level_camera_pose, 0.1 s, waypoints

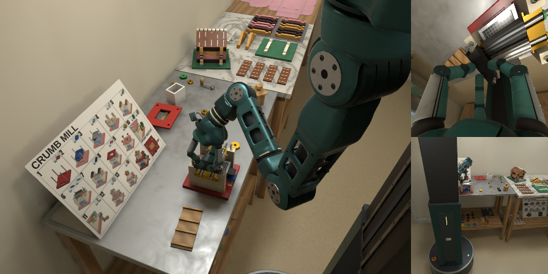R 2 702 617, -9 98 -17, 99 11 9, 23, tips 0 -18 150, 23 13 152, -13 8 149. Base. Camera 1700, 0 69 72, 100 0 0
R501676404491598483599511509023t500500500i500500500m500500500 B500500500

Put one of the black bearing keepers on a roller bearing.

R500675404492598484599510509009t500503499i485491494m507496496 B501500500
